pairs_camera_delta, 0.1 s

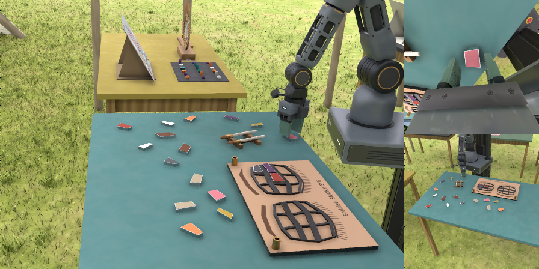R 294 -16 1601, -5 92 40, 75 -22 62, 50. Base. Camera 1441, 5 -92 -40

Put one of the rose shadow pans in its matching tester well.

position x=+0 y=+3 z=+1 | base forward=+0 left=+0 turn_left=+0.0
